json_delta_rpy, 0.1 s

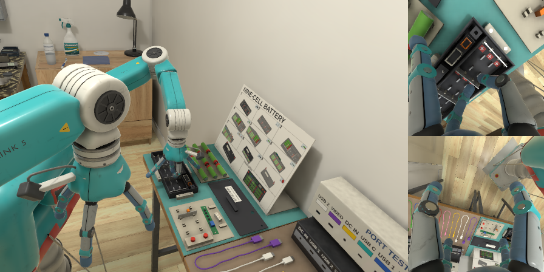R 345 -239 329, 0 0 -100, 0 100 0, 126, tips 0 -73 123, 72 0 123, 0 72 123, -72 0 123. L 402 220 56, 0 0 -100, 45 -89 -1, 12, tips 0 13 123, 90 0 114, 0 -13 123, -92 0 112. Base. Camera 484 -544 699, 1 85 -53, 99 6 11

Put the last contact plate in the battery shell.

{"left": {"position": {"x": 9.0, "y": -20.4, "z": 0.2}, "index": {"index_x": 1.0, "index_y": 0.0, "index_z": -0.7}}}
